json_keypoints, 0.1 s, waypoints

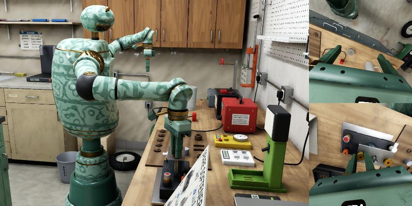R 392 -585 144, 0 0 -100, -33 95 0, 23. L 309 340 310, 0 0 -100, 0 100 0, 110. Base. Camera 277 -1489 542, 4 97 -24, 100 -4 1
{"right": {"points": [391.8, -585.1, 263.7, 398.9, -605.5, 143.7, 384.9, -565.1, 143.6]}, "left": {"points": [309.0, 340.1, 429.9, 308.9, 405.2, 310.0, 309.0, 275.2, 309.9]}, "base": [0.0, 0.0, 0.000]}

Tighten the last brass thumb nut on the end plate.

{"right": {"points": [392.5, -584.3, 264.9, 390.4, -600.9, 144.9, 394.6, -568.1, 144.8]}, "left": {"points": [309.6, 340.5, 429.3, 309.4, 405.5, 309.4, 309.5, 275.5, 309.3]}, "base": [0.0, -0.1, -0.001]}
